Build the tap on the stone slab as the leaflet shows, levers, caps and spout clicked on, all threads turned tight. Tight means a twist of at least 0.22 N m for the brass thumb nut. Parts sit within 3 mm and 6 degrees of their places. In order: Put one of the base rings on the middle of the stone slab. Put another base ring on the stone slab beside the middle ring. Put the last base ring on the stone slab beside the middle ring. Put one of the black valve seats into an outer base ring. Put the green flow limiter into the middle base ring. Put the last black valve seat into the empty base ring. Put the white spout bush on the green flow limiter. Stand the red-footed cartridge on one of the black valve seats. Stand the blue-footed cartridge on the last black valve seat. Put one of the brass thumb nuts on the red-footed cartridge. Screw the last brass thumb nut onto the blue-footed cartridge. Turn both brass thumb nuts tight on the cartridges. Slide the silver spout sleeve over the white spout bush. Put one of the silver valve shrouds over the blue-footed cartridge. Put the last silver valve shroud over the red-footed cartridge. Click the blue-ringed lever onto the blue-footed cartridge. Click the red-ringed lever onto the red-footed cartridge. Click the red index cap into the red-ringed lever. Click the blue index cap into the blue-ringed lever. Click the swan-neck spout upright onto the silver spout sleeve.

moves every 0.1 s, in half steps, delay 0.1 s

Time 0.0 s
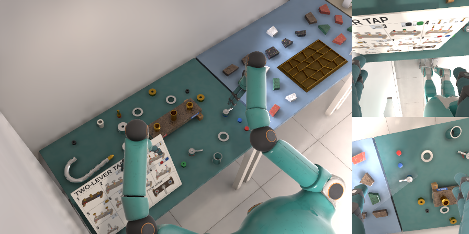C558 R582814470500600499414499448126t500425646i512574647m488574647e584776398 L476802386500600500586500551126t500575645i512426647m488426647e482770318

hold
R500492500 L500494500e495504502
R501476498502500501500e494504503 L503478499e487506507
R502460496e490500506 L502460496502500501500e488496510
R501448498502500501500e498486508 L502448496e493484510
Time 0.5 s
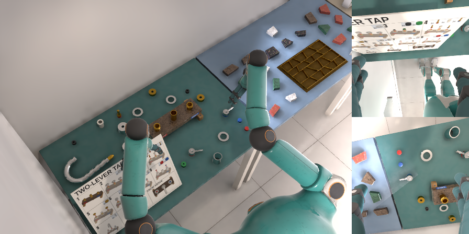C558 R582809469499600500414500448126t500425646i512574647m488574647e583775399 L476796386500600501586500551126t500575645i512426647m488426647e480770319

R501438498e506472510 L502440496502500501500e500470509
R501444498e510470507 L503446499e507460504
R503454499500500500500e512468504 L503454499e509456500
R500458500e514468503 L500458500e510456498
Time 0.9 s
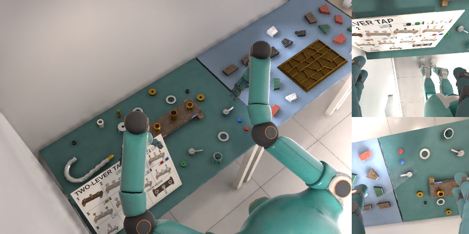C558 R582796469499600501414500448126t500425646i512574647m488574647e585769400 L476784385500600502586500551126t500575645i512426647m488426647e481762320

R500460500e519466503 L499460502e512458499
R499472502e522470505 L498470504e513460500
R497488505498500499500e523480507 L497486505498500499500e514466498
R496510507496500498500e514500512 L495508509496500498500
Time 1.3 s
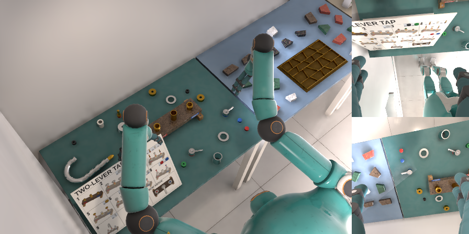C558 R582789469499600501414500449126t500425646i512574647m488574647e590762401 L476776385500600501586500551126t500575645i512426647m488426647e484753320

R496518507e503512511 L496516507
hold
hold
hold
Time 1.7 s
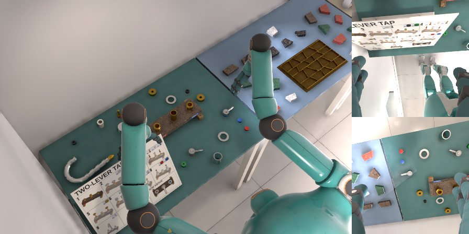C558 R582791470500600499414500449126t500425646i512574647m488574647e590763403 L475779386500600500586500551126t500575645i512426647m488426647e484753321

hold
R500498500 B505500499
B516499498
B528498496
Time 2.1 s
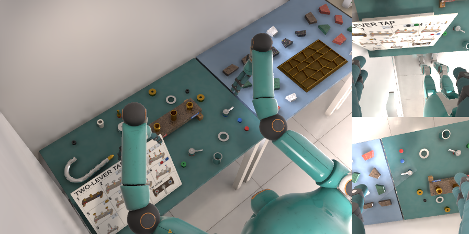C558 R581791471500600500414500449126t500425646i512574647m488574647e589763405 L475778388500600500586500551126t500575645i512426647m488426647e483753323

L495502509 B539497494
B549496493
B555495492
B560495491
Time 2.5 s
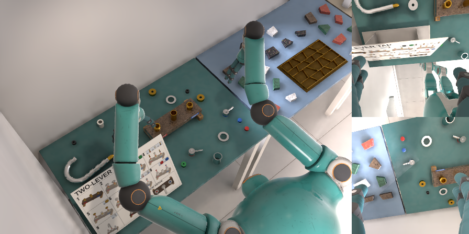C558 R575791491500600500413500451126t500425646i512574647m488574647e582763424 L467778410500600500587500549126t500575645i512426647m488426647e474753344

B563495490
B563495490
B561495491
B557495492
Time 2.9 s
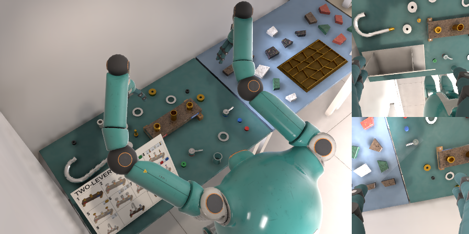C558 R568791518500600499412500453126t500425646i512574647m488574647e573763450 L457779440500600500588500547126t500575645i512426647m488426647e463753374

B550496493
B541497494
B531497495
B519498497
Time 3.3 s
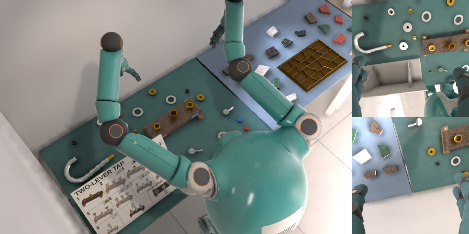C558 R563791536500600499411500455126t500425646i512574647m488574647e568763468 L451779461500600500589500545126t500575645i512426647m488426647e456753394

B508499499
hold
hold
hold
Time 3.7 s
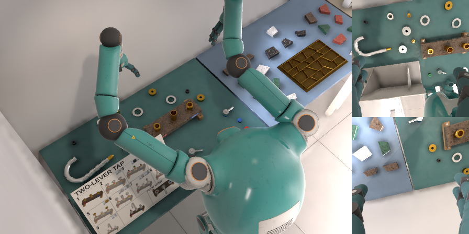C558 R564791537500600500411500455126t500425646i512574647m488574647e567763469 L451778461500600500589500545126t500575645i512426647m488426647e455753396

hold
hold
hold
hold
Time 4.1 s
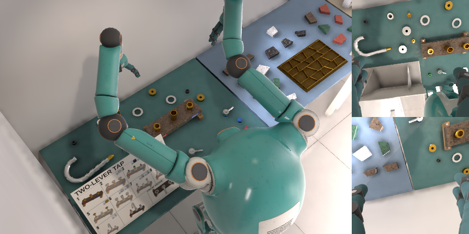C558 R563791537500600499411500455126t500425646i512574647m488574647e567763470 L451778462500600500589500545126t500575645i512426647m488426647e455753396

hold
hold
E501500
E515505
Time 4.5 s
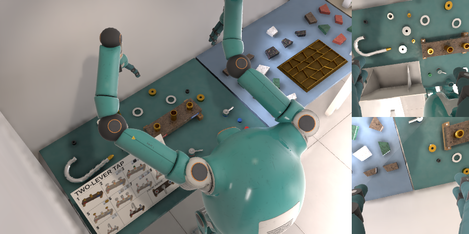C558 R563791537500600500411500455126t500425646i512574647m488574647e567763470 L451778462500600500589500545126t500575645i512426647m488426647e455753396

E543514
E577525
E607534
E625540
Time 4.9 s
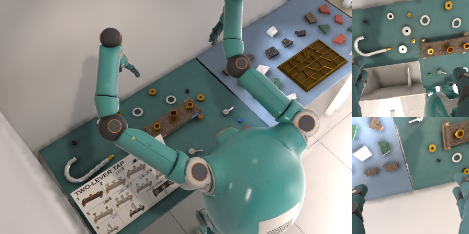C558 R563791537500600500411500455126t500425646i512574647m488574647e567763470 L451778462500600500589500545126t500575645i512426647m488426647e455753396

E627541
E612536
E584527
hold
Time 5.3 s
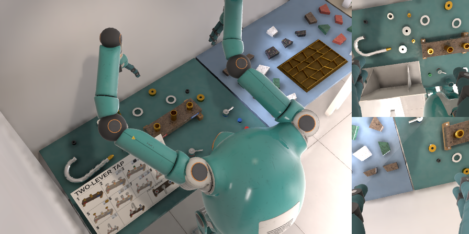C558 R563791537500600500411500455126t500425646i512574647m488574647e567763470 L451778462500600500589500545126t500575645i512426647m488426647e455753396

hold
hold
hold
hold
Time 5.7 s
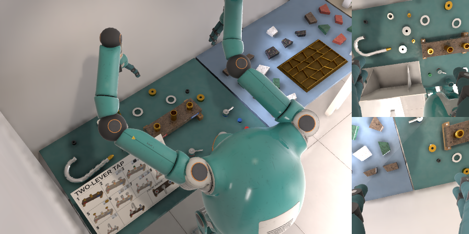C558 R563791537500600500411500455126t500425646i512574647m488574647e567763470 L451778462500600500589500545126t500575645i512426647m488426647e455753396

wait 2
E496501
E476503
E446506
E418508
E405510
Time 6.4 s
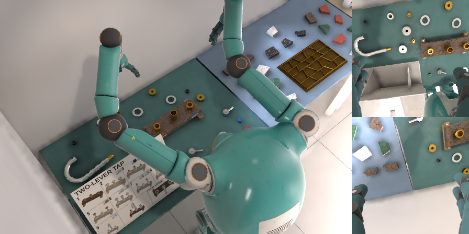C558 R563791537500600500411500455126t500425646i512574647m488574647e567763470 L451778462500600500589500545126t500575645i512426647m488426647e455753396

E414509
E442506
hold
hold
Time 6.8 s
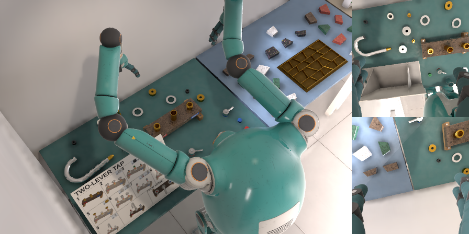C558 R563791537500600500411500455126t500425646i512574647m488574647e567763470 L451778462500600500589500545126t500575645i512426647m488426647e455753396

hold
hold
hold
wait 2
Le503492494
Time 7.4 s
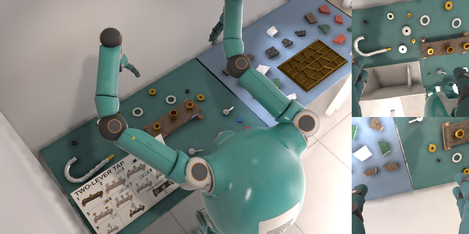C558 R563791537500600500411500455126t500425646i512574647m488574647e567763470 L451778462500600500589500545126t500575645i512426647m488426647e455753396

Le507478490
Le512470487
Re503496500 Le514470488
Re499498501 Le515472490
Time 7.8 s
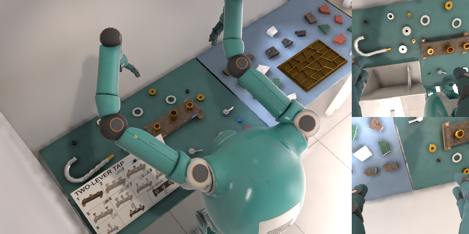C558 R563790537500600500411500455126t500425646i512574647m488574647e568762469 L451778462500600500589500545126t500575645i512426647m488426647e458747393

Le514476494
Le517472491
Le518470492
Le520472494
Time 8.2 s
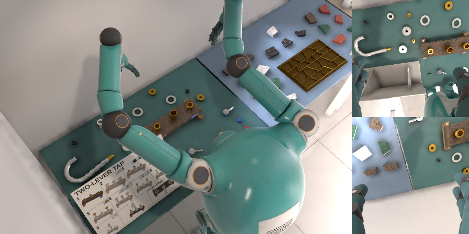C558 R563791537500600500411500455126t500425646i512574647m488574647e567763469 L451778462501600500589500545126t500575645i512426647m488426647e461741392

L499500499e521472492
Le521474495
Le521476498
hold
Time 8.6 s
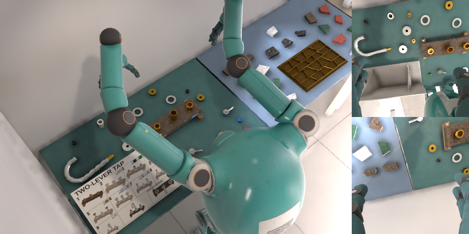C558 R563791537500600500411500455126t500425646i512574647m488574647e567763469 L451778462501600500589499545126t500575645i512426647m488426647e466736391

hold
hold
hold
L510518510t500496500i500504500m500504500
L523540522t500488500i500512500m500512500e489516512
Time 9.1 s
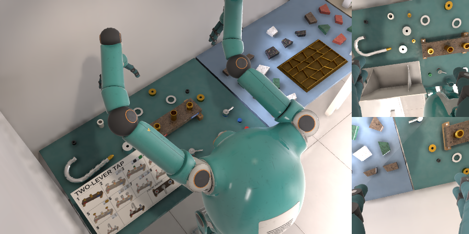C558 R563791537500600500411500455126t500425646i512574647m488574647e567763469 L451779462501600500589499545126t500575645i512426647m488426647e466735391

L536564537t500488500i500512500m500512500
L547584550t500490500i500511500m500511500
L554596557t500493500i500511500m500511500
L555598558t500495500i500511500m500511500
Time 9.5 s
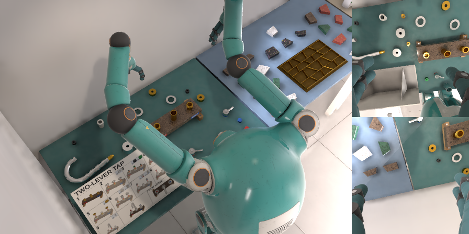C558 R563791537500600500411500455126t500425646i512574647m488574647e567763469 L460794471500600500589500545103t500561646i512441647m488441647e465740399

L555600558t500495500i500511500m500511500e516522559
L557602557t500494500i500511500m500511500
L558602558t500492500i500504500m500504500
L557600559t500492500i500504500m500504500
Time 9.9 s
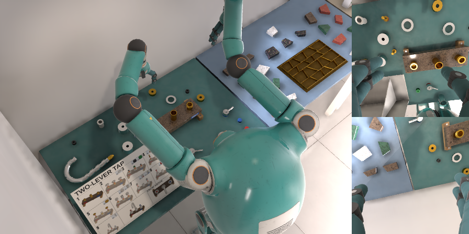C558 R563791537500600500411500455126t500425646i512574647m488574647e567763469 L473817484500600499589500545083t500554646i512454647m488454647e469747413

L555602558t500491500i500504500m500504500
L555602555t500499500e536550570
L555602555t500482498i500517498m500517498e543556571
L555602555t500498500i500501500m500501500
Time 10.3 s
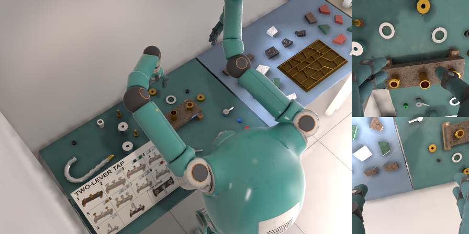C558 R563791537500600500411500455126t500425646i512574647m488574647e567763469 L485839497500600499589500545071t500547646i512458647m488458647e477759430

L552604555t500499500
L551602554t500504500
L544590544501500501500i500497500m500497500
L533574535
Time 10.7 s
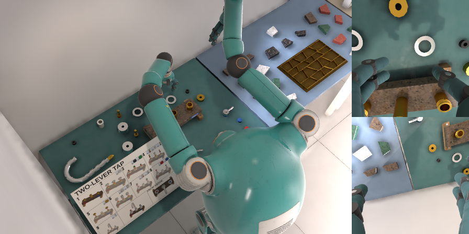C558 R563791537500600500411500455126t500425646i512574647m488574647e567763469 L496862509500600499589500545066t500542646i512459647m488459647e488777442

L520550522
L512532511
L504514504
hold
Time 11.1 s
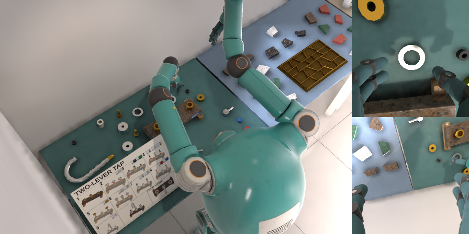C558 R563791537500600500411500455126t500425646i512574647m488574647e567763469 L500872513500600499589501545066t500542646i512459647m488459647e492784445

hold
L499518501t500496500i500504500m500504500
L500536503t500495500i500505500m500505500
L501544501t500495500i500505500m500505500
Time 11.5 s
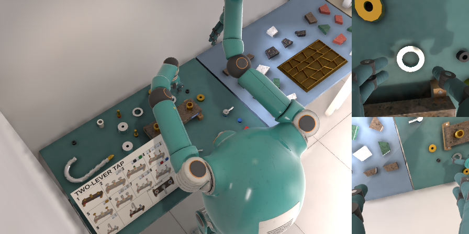C558 R563791537500600500411500455126t500425646i512574647m488574647e567763469 L500875513500600500589501545063t500541646i512460647m488460647e493788446

L500538503t500495499i500504499m500504499
L500530503t500481495i500515497m500515497
L501520501t500493499i500505499m500505499
Lt500504501i500498501m500498501
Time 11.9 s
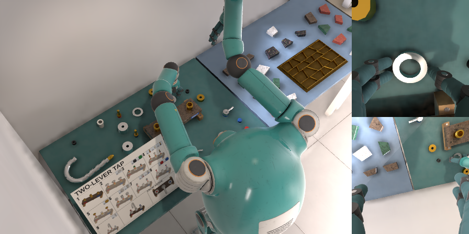C558 R563791537500600500411500455126t500425646i512574647m488574647e567763469 L500882514500600500589501545045t500531644i512468646m488468646e495793447

Lt500506502i500496501m500497501
Lt500506501i500497501m500497501
Lt500504501i500497501
Lt500497501i500503501m500503501
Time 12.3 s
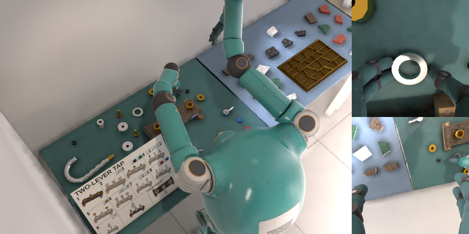C558 R564791537500600500411500455126t500425646i512574647m488574647e567763469 L501882514499600500589501545053t500536646i512466646m488466646e495793447

Li500504500m500504500
Lt500495500i500505500m500505500
Lt500494499i500505500m500505500
Lt500498499i500501500m500501500
Lt500495499i500503500m500503500
Lt500491498i500505499m500505499
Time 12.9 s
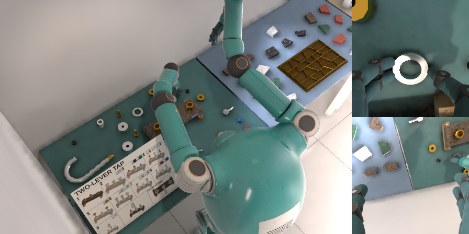C558 R563791537500600500411500455126t500425646i512574647m488574647e567763469 L500882514499600500589501545048t500534646i512469647m488469647e495793447

Lt500488498i500507499m500507499
L499502499
L500486497i500508499m500508499
L500464492
L501432479e476422485
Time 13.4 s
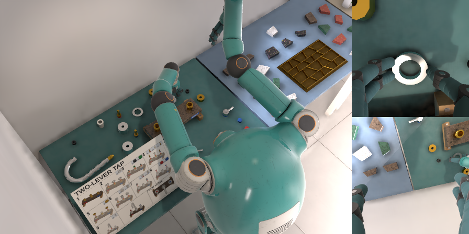C558 R563791537500600500411500455126t500425646i512574647m488574647e567763469 L500879513499600500589501545046t500533646i512470647m488469647e493789446

L503412462
L501408441
L504418424
L505432408
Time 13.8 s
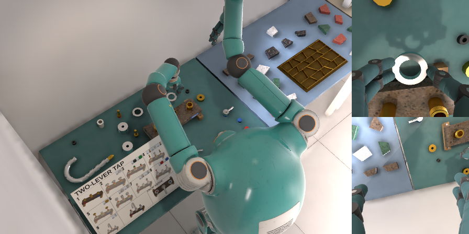C558 R563791537500600500411499455126t500425646i512574647m488574647e567763469 L501860501499600501589500545046t500533646i512470647m488469647e484766438

L506446401
L506468412e477434448
L504488429e488456464
L503504453e491482480
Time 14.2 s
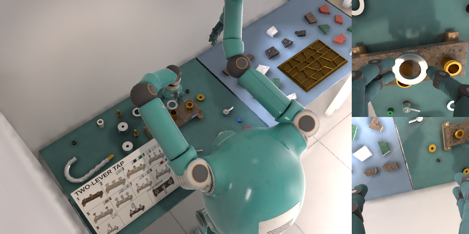C558 R563791537500600500411499455126t500425646i512574647m488574647e567763469 L503852482500600501589500545046t500533646i512470647m488469647e478751426

L501510476e493498493
L501510490
hold
hold
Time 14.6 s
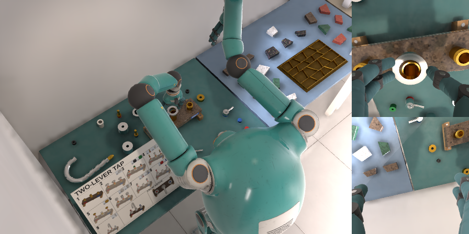C558 R563791537500600500411500455126t500425646i512574647m488574647e567763469 L503854479500600500589500545046t500533646i512470647m488469647e477751425

L500500500
hold
hold
L504502496
L507502490
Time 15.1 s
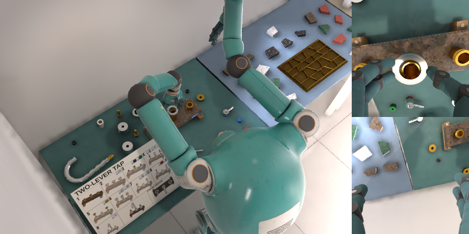C558 R563791537500600500411500455126t500425646i512574647m488574647e567763469 L503854479500600500589500545046t500533646i512470647m488469647e477751425

L505500491
L503502497
L501508499
L500514500
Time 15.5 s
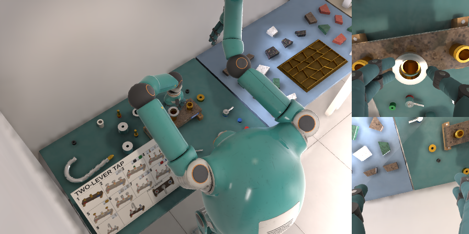C558 R563791537500600500411500455126t500425646i512574647m488574647e567763469 L504854477500600500589500545046t500533646i512470647m488469647e478751425

L500524500
L500534500
L500540500
L500542500
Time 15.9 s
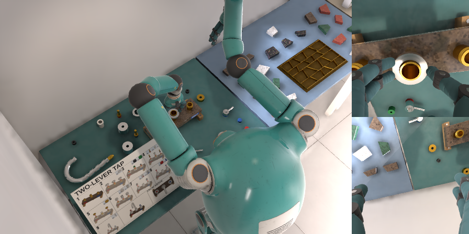C558 R563791537500600500411500455126t500425646i512574647m488574647e567763469 L504860477500600500589500545046t500533646i512470647m488469647e478754428

L500536500
L500526500
L500514500e497510503
Le497506500
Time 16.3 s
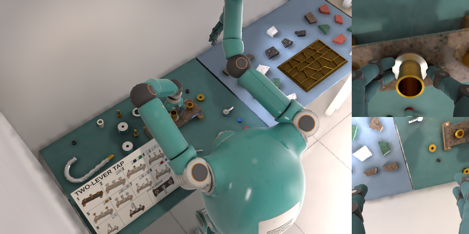C558 R563791537500600500411500455126t500425646i512574647m488574647e567763469 L504867477499600500589501545046t500533646i512470647m488469647e478758430

hold
hold
Lt500493499i500506499m500507499
L500502500500498500500t500498500i500502500m500502500
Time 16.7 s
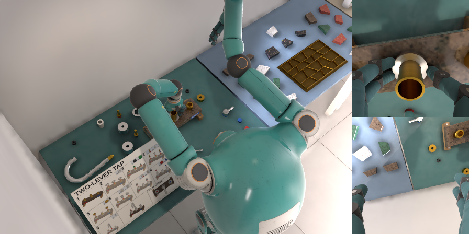C558 R563791537500600500411500455126t500425646i512574647m488574647e567763469 L504867478499600500589501545046t500533646i512470647m488469647e478758430

Lt500501500i500499500m500499500
Lt500502500i500498500m500498500
L500498500t500503500i500496500m500496500
L500490497t500504500i500495500m500495500
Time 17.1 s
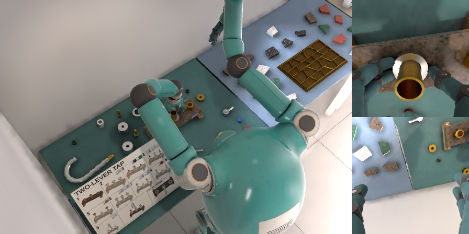C558 R563791537500600500411500455126t500425646i512574647m488574647e567763469 L504867478499600500589501545051t500535646i512468647m488467647e478758430

L503474497t500508500i500490500m500491500
L508456497t500506500i500492500
L527438492
L551428485
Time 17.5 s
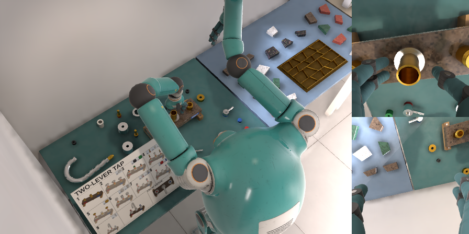C558 R563791537500600500411500455126t500425646i512574647m488574647e567763469 L507858477499600500589500546066t500542646i512459647m488459647e478752427

L579444475
L601472469
L609502466
L611522465e579486533
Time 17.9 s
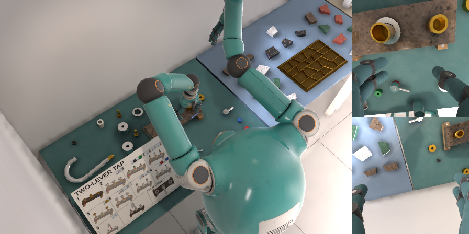C558 R563791537500600500411500455126t500425646i512574647m488574647e567763469 L528851470499600500589501545067t500542646i512459647m488459647e489745429

L608536465e587498539
L605546465e592510540
L600554468e596520539
L594558471e597526534
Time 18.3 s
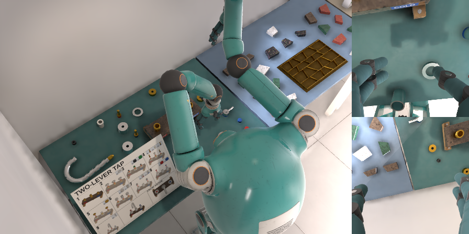C558 R563791537500600500411500455126t500425646i512574647m488574647e567763469 L551861463499600500589501545067t500542646i512459647m488459647e510746437

L577554477e583528526
L556548482e563526518
L532532489e540520510
L517522494e521514507
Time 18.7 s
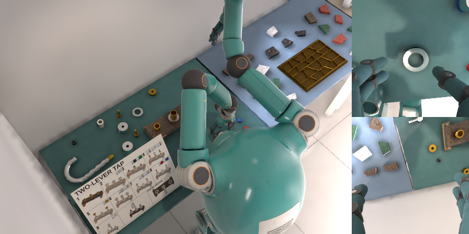C558 R564791537500600500411500455126t500425646i512574647m488574647e567763469 L564871459499600500589501545067t500542646i512459647m488459647e525752442

L508512497e510508504
Le503506503
L499498501500502500500
hold
